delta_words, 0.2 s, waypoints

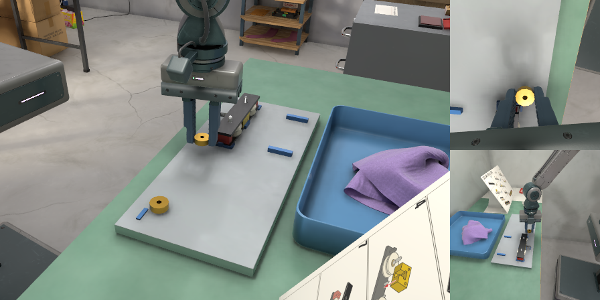R -24 347 573, 0 100 0, -98 0 20, 24. Camera 394, 2 55 84, 100 -3 0

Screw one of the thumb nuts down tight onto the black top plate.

R right 11 up 22 away 19 ccw 16 close 11
